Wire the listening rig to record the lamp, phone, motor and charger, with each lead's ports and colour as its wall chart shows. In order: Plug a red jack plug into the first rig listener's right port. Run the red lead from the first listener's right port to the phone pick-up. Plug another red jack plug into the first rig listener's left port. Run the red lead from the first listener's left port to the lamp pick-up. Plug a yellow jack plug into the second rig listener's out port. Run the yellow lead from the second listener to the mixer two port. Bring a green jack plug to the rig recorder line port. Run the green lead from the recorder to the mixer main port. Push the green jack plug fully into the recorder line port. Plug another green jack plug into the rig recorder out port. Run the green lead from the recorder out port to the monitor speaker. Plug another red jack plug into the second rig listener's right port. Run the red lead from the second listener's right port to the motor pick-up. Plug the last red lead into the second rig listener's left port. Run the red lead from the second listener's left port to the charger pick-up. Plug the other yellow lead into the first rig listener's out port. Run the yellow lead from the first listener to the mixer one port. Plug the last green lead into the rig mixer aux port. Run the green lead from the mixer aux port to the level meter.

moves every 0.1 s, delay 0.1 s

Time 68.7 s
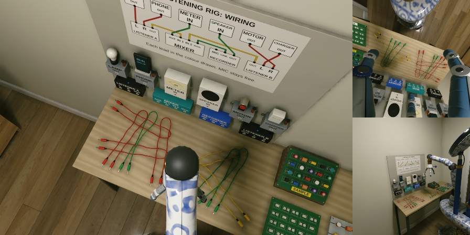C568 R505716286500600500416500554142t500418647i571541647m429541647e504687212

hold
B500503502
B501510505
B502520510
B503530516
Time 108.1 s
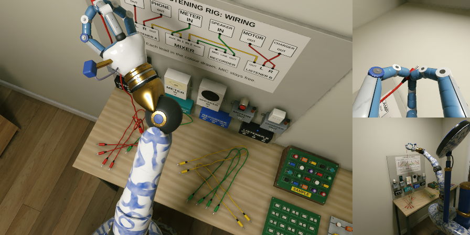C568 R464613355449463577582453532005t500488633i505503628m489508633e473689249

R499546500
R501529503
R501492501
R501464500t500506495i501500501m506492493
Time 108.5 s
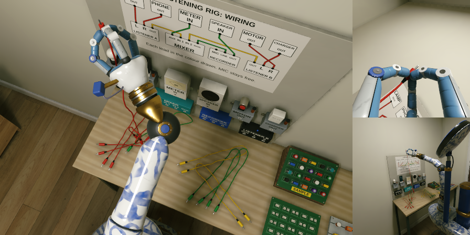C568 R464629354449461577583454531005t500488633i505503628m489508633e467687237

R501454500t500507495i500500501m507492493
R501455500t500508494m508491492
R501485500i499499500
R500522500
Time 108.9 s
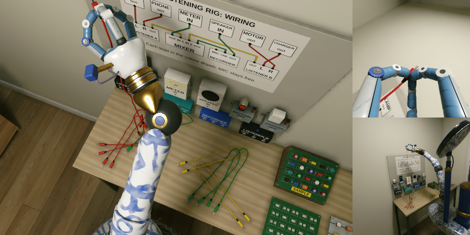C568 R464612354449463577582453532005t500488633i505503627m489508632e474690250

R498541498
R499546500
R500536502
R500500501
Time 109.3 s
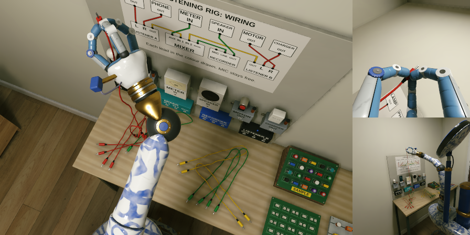C568 R464626354449461577583454531005t500488633i505503627m489508632e468687239

R500467500
R501454501i500500502m507491493
R501452500i499500501m508491492
R501477500
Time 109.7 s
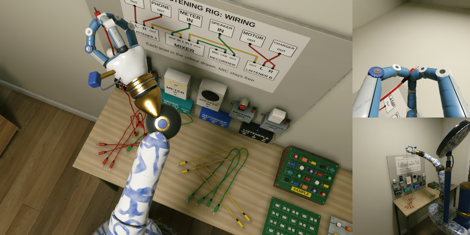C568 R464617354449463577582453532005t500488633i505503627m489508632e471688245

R501516500
R499539498
R499546499
R500542502
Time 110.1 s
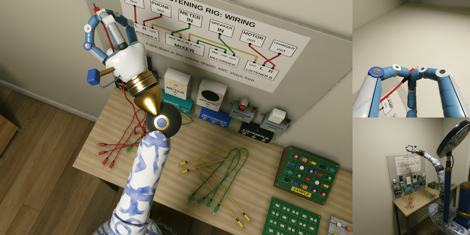C568 R464620354449462577583454532005t500488633i505503627m489508633e470688242

R500508502
R500471500
R501455500t500507495i501500502m507492493
R502452500i500500501
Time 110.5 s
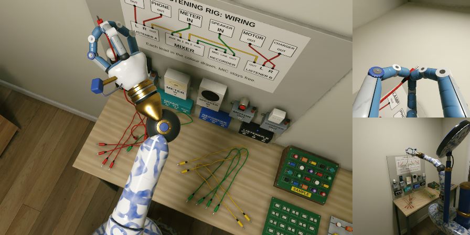C568 R464623354449462577583453532005t500488633i505503627m489508633e469687240

R501464500t500508494m508491492
R501488500
R500502499i500499501
hold
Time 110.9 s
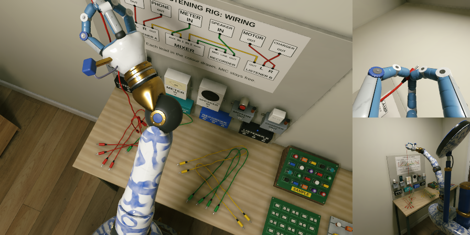C568 R464610355449463577582453532005t500488633i505503627m489508633e475691252

R501501501
hold
R500500500
hold
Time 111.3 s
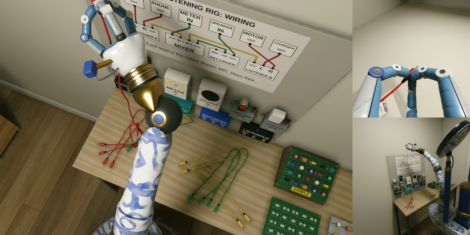C568 R464611354449462577583454532005t500488633i505503627m489508633e474690251

hold
hold
hold
hold
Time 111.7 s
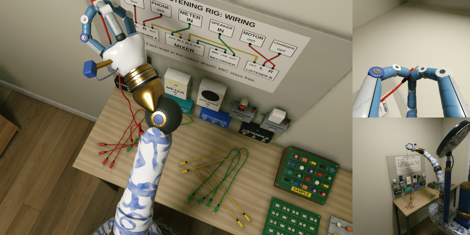C568 R464611354449462577583454532005t500488633i505503627m489508633e474690251

hold
hold
hold
hold
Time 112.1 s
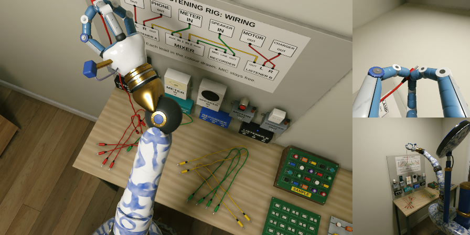C568 R464611354449462577583453532005t500488633i505503627m489508633e474690251

hold
hold
hold
hold
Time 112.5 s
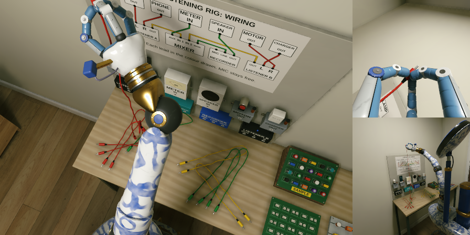C568 R464611354449462577583453532005t500488633i505503627m489508633e474690251

hold
hold
hold
hold
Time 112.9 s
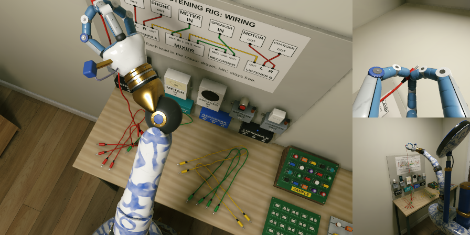C568 R464611354449462577583453532005t500488633i505503627m489508633e474690251

hold
hold
hold
hold
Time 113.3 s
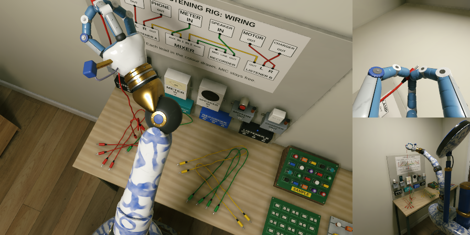C568 R464611354449462577583453532005t500488633i505503627m489508633e474690251

hold
hold
hold
hold
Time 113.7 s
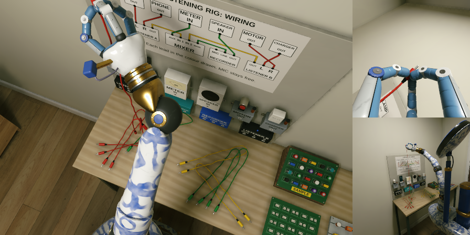C568 R464611354449462577583453532005t500488633i505503627m489508633e474690251

hold
hold
hold
hold
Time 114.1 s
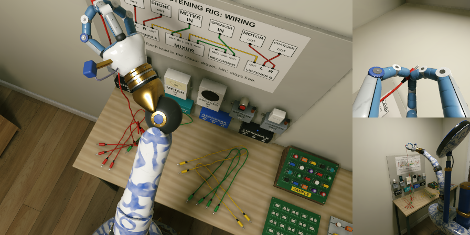C568 R464611354449462577583453532005t500488633i505503627m489508633e474690251

hold
hold
hold
hold
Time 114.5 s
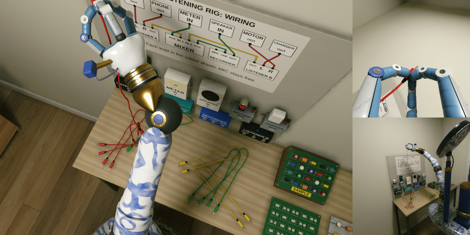C568 R464611354449462577583453532005t500488633i505503627m489508633e474690251

hold
hold
hold
hold
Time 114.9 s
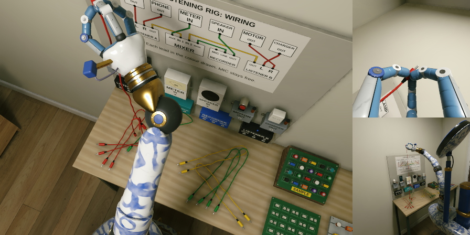C568 R464611354449462577583453532005t500488633i505503627m489508633e474690251

hold
hold
hold
hold
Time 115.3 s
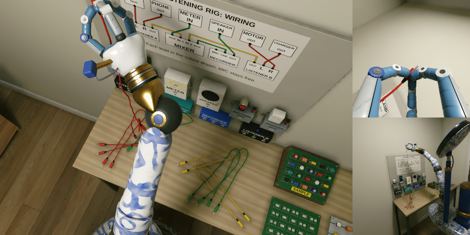C568 R464611354449462577583453532005t500488633i505503627m489508633e474690251

hold
hold
hold
hold
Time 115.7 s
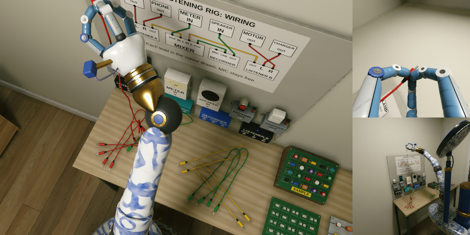C568 R464611354449462577583453532005t500488633i505503627m489508633e474690251

hold
hold
hold
hold
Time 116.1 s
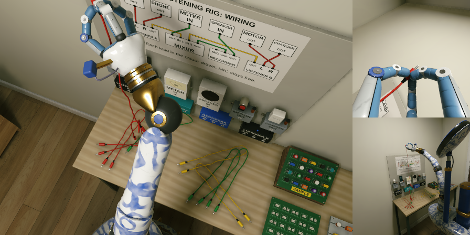C568 R464611354449462577583453532005t500488633i505503627m489508633e474690251

R508500490500502500500
R516499480500504500500
R519498475500505500500
R519499478499506500500
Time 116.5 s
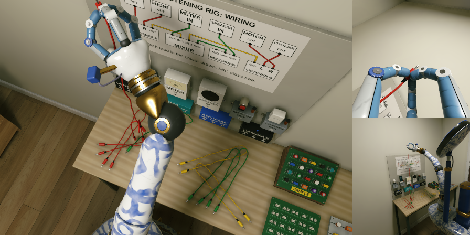C568 R468611350451462579584454530005t500488633i505503627m489508633e473688245

R518500479499506500500
R518499477500505500500
R519499478500506500500
R519499478500506500500
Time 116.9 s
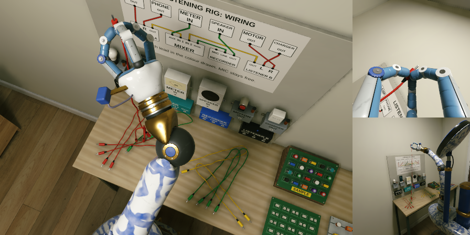C568 R476610340458462583586454522005t500488633i505503627m489508633e468687236

R519499477500507500500
R519499477500507500500
R519499478499507500500
R519499478499507500500
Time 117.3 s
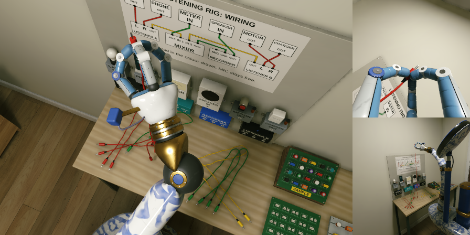C568 R485610330467462586588454514005t500488633i505503627m489508633e464686229

R519499478500507500500
R519499478500508500500
R520499478500509500500
R518501479500508500500
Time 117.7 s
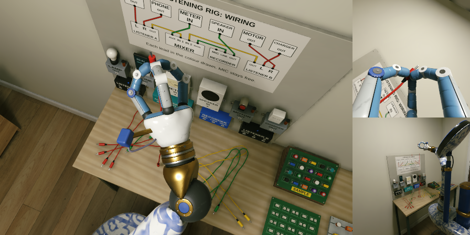C568 R494610320476462590589454504005t500488633i505503627m489508633e460686225

R511511488
R502522497
R494530503500498500500
R487533505499496499500
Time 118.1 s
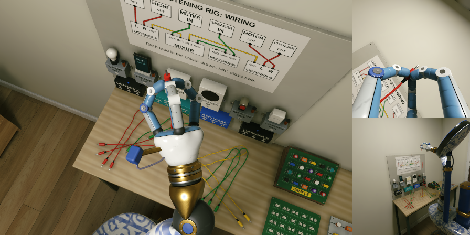C568 R499615314483462591589454498005t500488633i505503627m489508633e455687220

R482533507499494499500
R478533509499493500500
R474533510499491500500
R471533511499490500500
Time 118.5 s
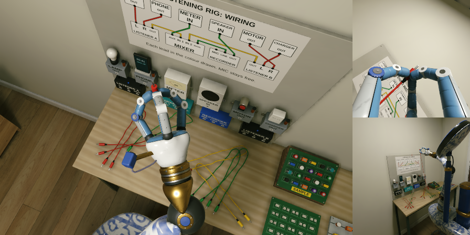C568 R491630317475462589589454505005t500488633i505503627m489508633e450688214

R469534512499489500500
R468534512499489499500
R469536512499489499500
R471537511499490500500
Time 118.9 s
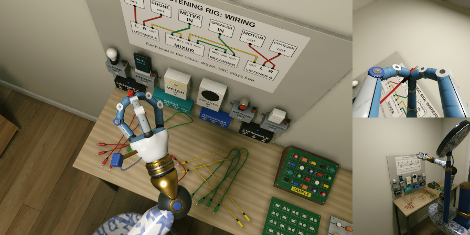C568 R477645322462462584587454518005t500488633i505503627m489508633e448689211

R472538511500491500500
R474539510500491499500
R476539510499492499500
R476539509499492500500
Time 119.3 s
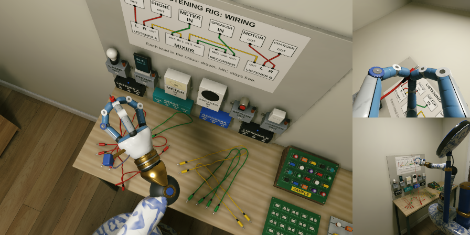C568 R465662326451462578584454530005t500488633i505503627m489508633e449689210

R478538508499493500500
R481535508500494499500
R483531507500495499500
R483526506499495500500
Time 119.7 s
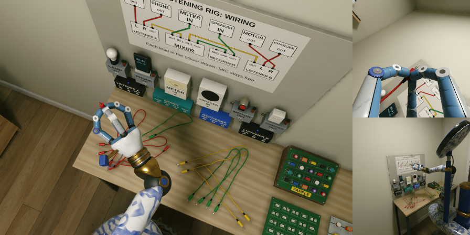C568 R455679330443462573580454538005t500488633i505503627m489508633e452688214

R486518505499495500500t500506496i504502504m505492495
R489511504
R494506503500498499500i503502503
Rt500506495i501501501
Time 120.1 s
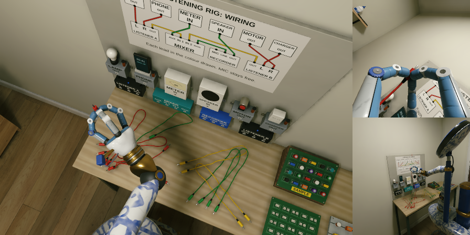C568 R448687332439462570578454543006t500488633i507503629m489508633e455687217

hold
Ri499499499
Rt500507495i498498499m506492494
Ri498498498
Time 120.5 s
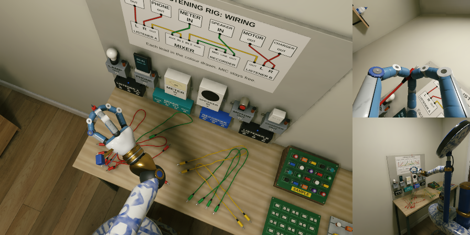C568 R448688333438462569577453544007t500488633i508504629m489508633e455687218

Ri497498498m507492493
hold
hold
hold
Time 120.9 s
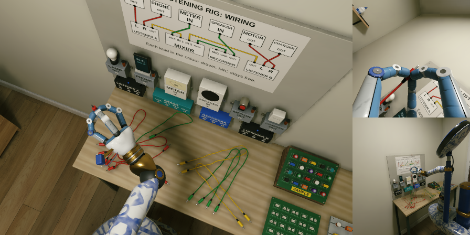C568 R448688333438463569577453544006t500488633i506503628m489508633e455687218

hold
R500488501i500500501m506492494
R501476501
R502468501500501500500
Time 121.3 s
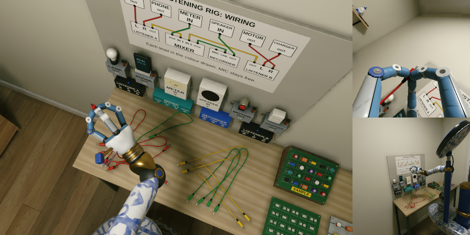C568 R448684333438462569577453544005t500488633i506503628m489508633e455687218

R503463501
R503460501500501501500
R503461501500502501500i499500500m507491493
R503461501t500508494i498499499m508490492
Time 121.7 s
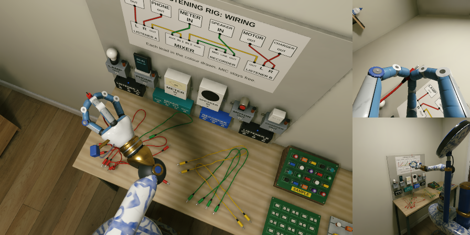C568 R449668334439463570577454543005t500488633i506503628m489508633e454687216

R503460501t500509493i497499498m509490491
R504461502500501500500t500509494
R504461501i498499499
R503463501501502501500i499499500
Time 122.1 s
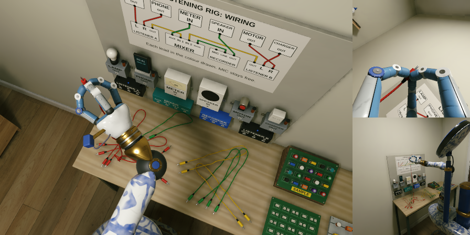C568 R450651334439463571578454543004t500488633i504502626m489508633e455687217

R503467501
R502480500
hold
Rt500508494i500500501m508490492
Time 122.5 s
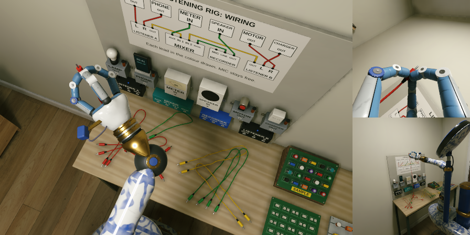C568 R452639335441463571579454541004t500488633i504502627m489508633e456687219

hold
hold
hold
hold
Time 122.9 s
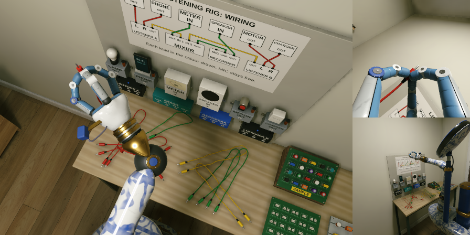C568 R452640335441462571579454541004t500488633i504502627m489508633e456687219

hold
hold
hold
Ri501500502
